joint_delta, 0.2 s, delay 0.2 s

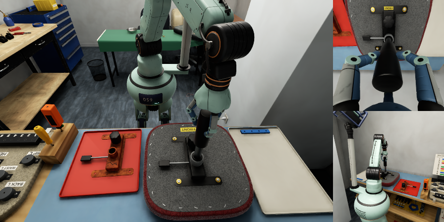R joints -22 30 75 -2 70 -39, 535 206 312, 1 0 -100, 49 87 0, 41, tips 0 -29 146, 23 14 146, -25 14 146. Torso joints 312. Base. Camera 863 74 679, -73 2 -68, 2 100 1

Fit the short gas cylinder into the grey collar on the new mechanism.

R500504509500488500485t500527487i470481481m532480480 B500500500
